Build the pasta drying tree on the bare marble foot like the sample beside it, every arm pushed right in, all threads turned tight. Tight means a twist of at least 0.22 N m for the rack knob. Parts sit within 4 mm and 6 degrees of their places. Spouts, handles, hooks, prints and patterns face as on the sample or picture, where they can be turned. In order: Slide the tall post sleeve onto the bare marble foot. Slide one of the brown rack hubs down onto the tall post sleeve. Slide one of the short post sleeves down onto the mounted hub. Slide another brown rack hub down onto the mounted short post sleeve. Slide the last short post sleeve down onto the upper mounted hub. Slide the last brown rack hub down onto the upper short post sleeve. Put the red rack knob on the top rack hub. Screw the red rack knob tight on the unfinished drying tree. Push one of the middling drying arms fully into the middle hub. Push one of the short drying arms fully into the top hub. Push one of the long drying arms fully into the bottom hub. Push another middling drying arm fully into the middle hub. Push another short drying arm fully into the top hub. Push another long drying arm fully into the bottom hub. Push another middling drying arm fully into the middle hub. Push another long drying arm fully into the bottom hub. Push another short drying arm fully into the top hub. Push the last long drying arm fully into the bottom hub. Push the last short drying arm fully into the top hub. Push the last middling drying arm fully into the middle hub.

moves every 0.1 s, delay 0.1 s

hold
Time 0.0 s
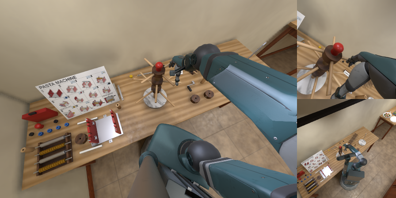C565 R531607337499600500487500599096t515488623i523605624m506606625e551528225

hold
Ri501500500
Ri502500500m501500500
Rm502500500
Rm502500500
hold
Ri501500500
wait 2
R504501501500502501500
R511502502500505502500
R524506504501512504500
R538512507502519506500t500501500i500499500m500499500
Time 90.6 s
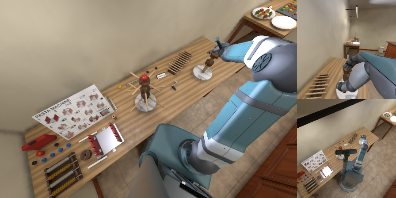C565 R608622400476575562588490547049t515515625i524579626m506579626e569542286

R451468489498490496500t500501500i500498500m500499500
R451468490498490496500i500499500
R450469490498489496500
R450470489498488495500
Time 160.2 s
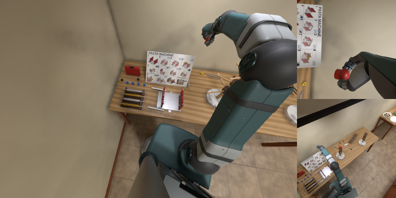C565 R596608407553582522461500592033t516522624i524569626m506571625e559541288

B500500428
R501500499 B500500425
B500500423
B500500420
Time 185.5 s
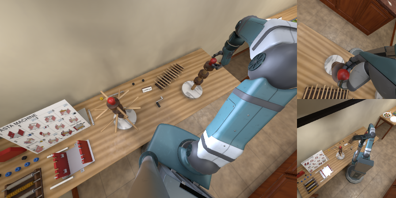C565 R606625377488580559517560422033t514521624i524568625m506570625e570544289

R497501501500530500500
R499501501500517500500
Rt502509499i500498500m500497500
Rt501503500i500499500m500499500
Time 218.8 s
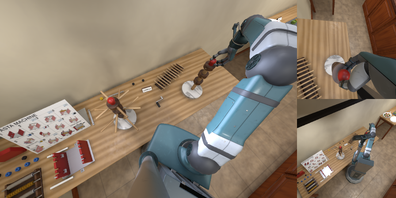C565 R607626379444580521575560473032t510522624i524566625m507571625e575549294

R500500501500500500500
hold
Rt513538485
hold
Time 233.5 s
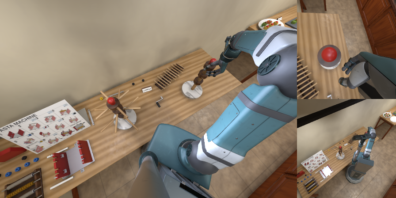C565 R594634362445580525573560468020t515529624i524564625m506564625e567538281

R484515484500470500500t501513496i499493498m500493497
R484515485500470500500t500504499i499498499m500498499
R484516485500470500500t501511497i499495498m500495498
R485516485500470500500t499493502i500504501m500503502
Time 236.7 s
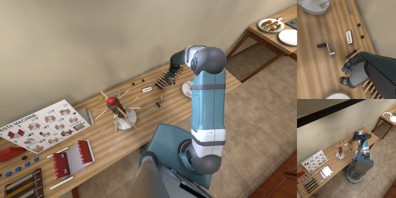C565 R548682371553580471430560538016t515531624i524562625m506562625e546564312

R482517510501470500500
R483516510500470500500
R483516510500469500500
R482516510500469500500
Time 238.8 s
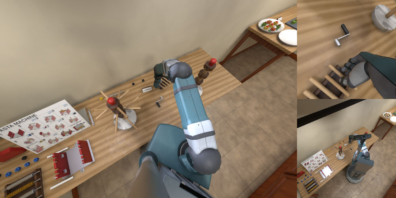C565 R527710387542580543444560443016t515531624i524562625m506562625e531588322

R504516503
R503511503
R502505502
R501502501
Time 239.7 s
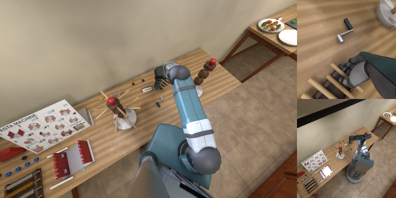C565 R528717389542580543444560443015t515532624i524562626m506561625e532595324

Rt500499500i500494500m501500500
Rt501506498i499497498m500497498
Rt502514495i498494497m500494497
Rt502520493i498493496m499492496
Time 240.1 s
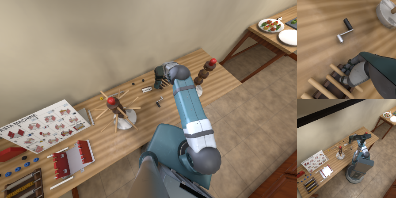C565 R528716389542580543444560443010t515533625i524557626m507558625e532595324

hold
Rt502517494
hold
hold
R501493499
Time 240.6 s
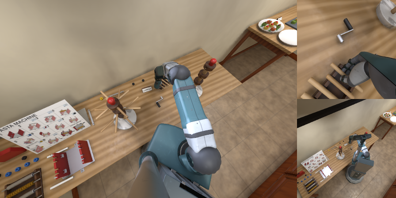C565 R528716389542580543444560443007t515536624i524557625m506558625e532595324

R504486496500502500500
R512478488500506500500
R522474479500510500500
R531472473499514500500
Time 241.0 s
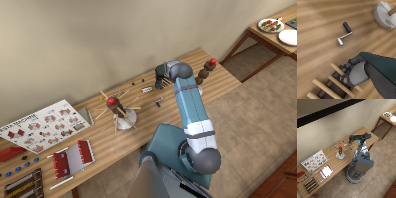C565 R531711386544580542442560445007t515536624i524557625m506558625e534588322

R536472471499517500500
R538471473500519500500
R539469476500519500500
R539467479499519500500
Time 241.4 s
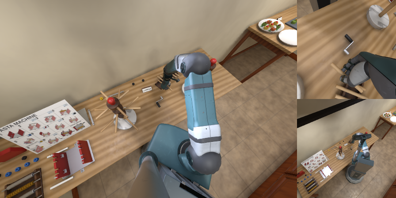C565 R546698374552580530430560461007t515536624i524557625m506558625e542571316

R539466481499520500500
R540466481499520500500
R540467479499520500500
R538468477499521500500
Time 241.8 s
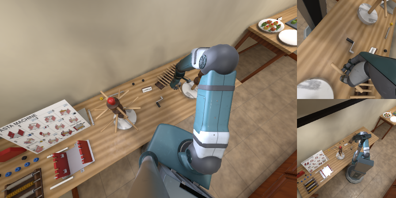C565 R563683364559580513422560483007t515536624i524557625m506558625e552557307

R537469475500521500500
R537469474500521500500
R536470474499521500500
R533472479499519500500
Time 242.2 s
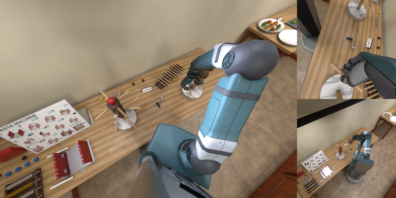C565 R580669352560580494421560508007t515536624i524557625m506558625e560547296

R528475487500516500500
R519483496500510500500
R511491502500505500500
R505497503
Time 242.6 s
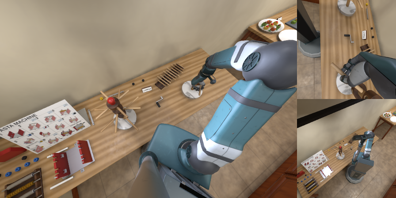C565 R592659345557580480425560527007t515536624i524557625m506558625e564542288

hold
hold
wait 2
R500500502
R501500503
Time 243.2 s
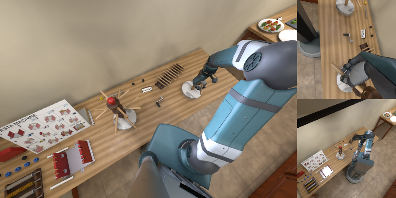C565 R593658346557580479425560528007t515536624i524557625m506558625e565542288

R502501504
R502501505501499500500
R502501506
R502501506
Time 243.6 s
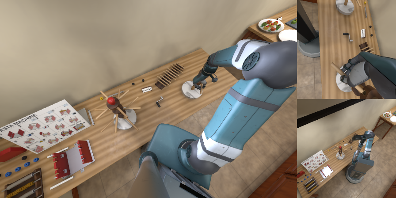C565 R594658347557580480425560528007t515536624i524557625m506558625e565543289

R502501504501500500500
R501500503t501516494
hold
hold
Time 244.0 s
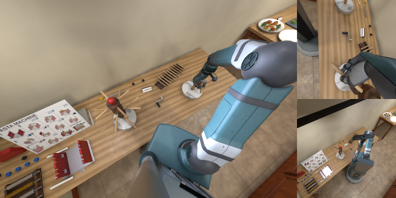C565 R595659349557580481425560528007t515536624i524557625m506558625e565543290

hold
R501501500
R501502501501500500500
hold
R500501501
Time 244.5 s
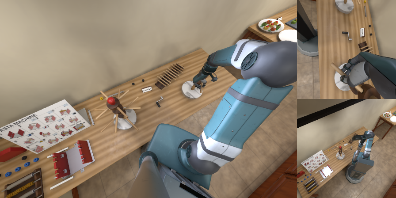C565 R595659350557580482425560528007t515536624i524557625m506558625e565544290

hold
R501501501
R501501502
hold
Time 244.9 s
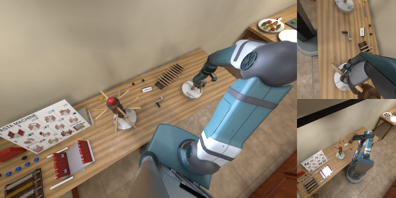C565 R595660350557580482425560528007t515536624i524557625m506558625e566544291

R501499503
R501499504
hold
R501500502
hold
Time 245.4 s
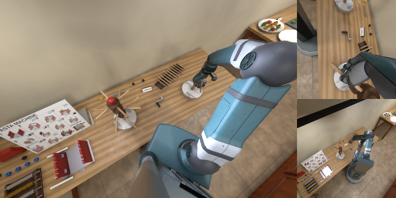C565 R595659351557580482425560528007t516536624i524557625m506558625e566544291

hold
R500500501t498516494
R500500499
R499500497
R499500496
R499500496
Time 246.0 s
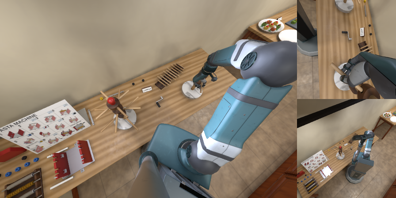C565 R595659350557580482425560529007t515536624i524557625m506558625e565544290

R499500497
hold
hold
hold
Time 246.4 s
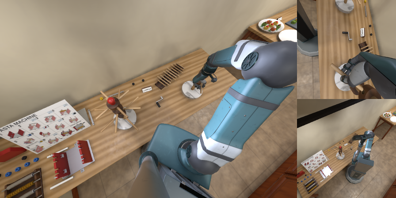C565 R594659349557580482425560529007t514536624i524557625m506558625e565543290

R500499500500502500500
R501498501501503500500
R501498501501503500500
R501498501501502500500
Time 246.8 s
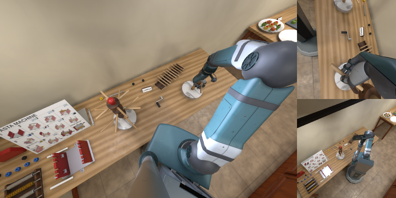C565 R595659349557580481426560531007t514536624i524557625m506558625e565543290

R501499501501501500500
R500500500
hold
Rt502516495m499491496
hold
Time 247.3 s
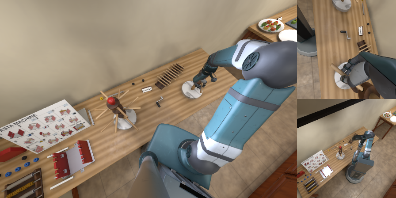C565 R595659350557580481427560533007t514536623i524557625m506558625e565543289

R500501500
R501502501501501500500
hold
R500501501
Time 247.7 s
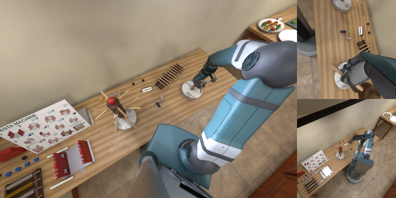C565 R595659350557580481427560534007t514536624i524557625m506558625e565543289

R500501501
R501501502
hold
R501500502
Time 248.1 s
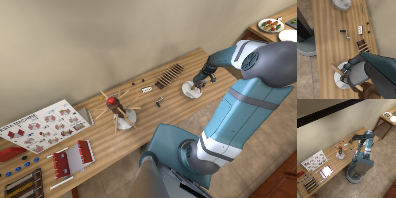C565 R595660350557580481427560534007t514536624i524557625m506558625e566543290

R501499502
R501499503
hold
hold
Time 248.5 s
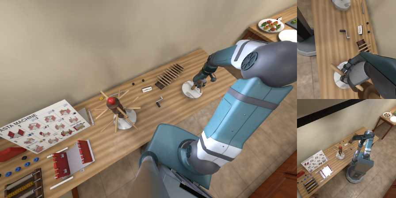C565 R595660351557580481427560534007t514536624i524557625m506558625e566544291

hold
R504499500499496500500t502521491i498490496m500489494
R505498500498495500500t503522490i498489496m500488494
R498500504498508501500t503523490
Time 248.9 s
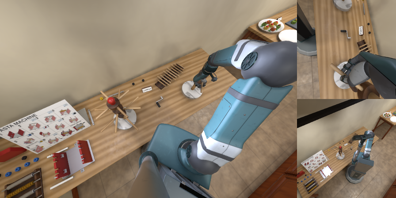C565 R596659351557580482426560530007t514536624i524557625m506558625e566544291

R492502508498518501500t502522491
R500500503498502501500
R510497497500485500500
R503499500501497500500
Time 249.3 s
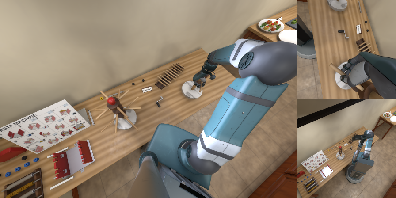C565 R596659351556580478426560530006t515536624i524557625m507558625e567545292

R493503507500514500500
R498501504500503500500
R508497498500486500500
R504499500500497500500
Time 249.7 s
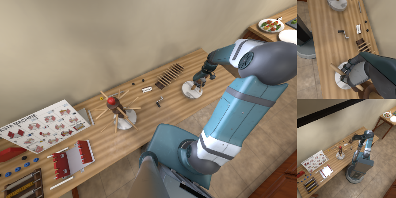C565 R596659352555580476427560533006t515536624i524557625m507558625e567545292

R494503506500514500500
R498501504500503500500
R508496498500486500500
R504499500501497500500
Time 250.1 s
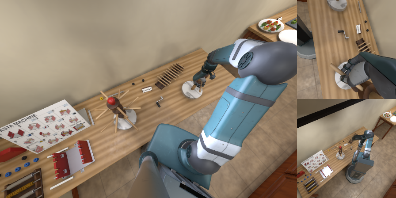C565 R596659352556580478426560530006t515536624i524557625m507558625e567545292

R495504506501513500500
R499501504500502500500
R507495498500487500500
R503498500500497500500
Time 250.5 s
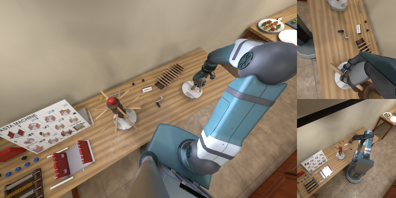C565 R596659352555580476427560533006t515536624i524557625m507558625e567546293

R495505506500513500500
R499502504500503500500
R507495498500487500500
R504498500501497500500
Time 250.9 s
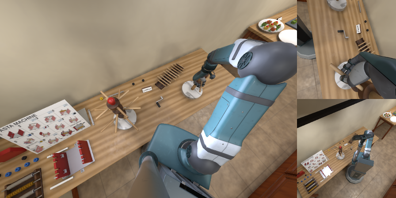C565 R596659352555580475428560533006t516536624i524557625m507558625e567546293

R496505505501512500500
R499501503500502500500
R507494499500487500500
R504498500500496500500
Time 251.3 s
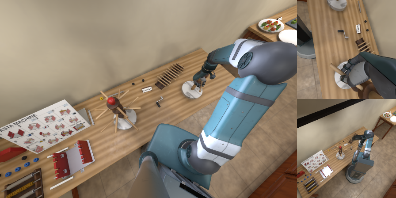C565 R596659352555580476428560533006t515536624i524557625m507558625e567546293

R496505505500511500500
R496504505500507500500
R502499501501497500500
R504497499501495500500
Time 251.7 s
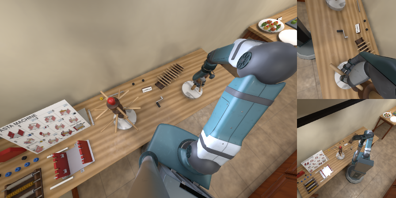C565 R595660353554580473429560536006t516536624i524557625m507558625e567546293

hold
hold
hold
R501499500t502521492m499489495
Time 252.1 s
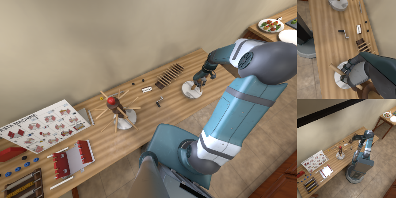C565 R596659353555580475428560535006t515536624i524557625m507558625e567546293

R501500499t501515495i498493498m499492497
R500500499t500505498i499497499m500497499
Rt500499500i500501500m500501500
Rt500497500i500503500m500503500
hold
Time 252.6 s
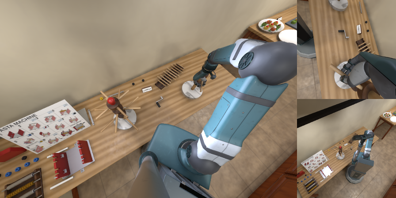C565 R596659353555580476428560534011t515533624i524559625m507560625e566546293

Ri500502500
R500500499500499500500i500502500
R500500499499495500500
R500500499499491500500t500499500
R500500500499494500500i500501500m499500500
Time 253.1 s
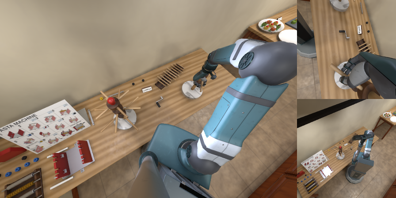C565 R596659352556580477427560532013t515533624i524561625m507561625e566545293

hold
hold
R500500500500500500500t501504500i500495500m500495500
hold
Ri500495500m500495500
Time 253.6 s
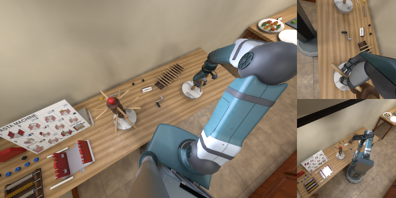C565 R596659352557580479425560527014t515533624i524561625m506561625e566546293

Rt500499500i499499500m500499500
Rt500505499i499498499m500498499
Rt501510497i499496498m500496497
Rt501513496i499494498m499494497
hold
Rt501512496i499494498m499494497
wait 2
R503498499500496500500t502518493i498491497m500491496
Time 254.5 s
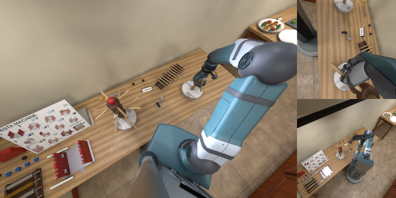C565 R596659352557580479425560527007t515535624i524557625m506558625e566546293

R504498500500495500500t503523491i498489496m500489495
R499502503500504500500
R494506506500512500500i498488495m499488494
R500501503500501500500
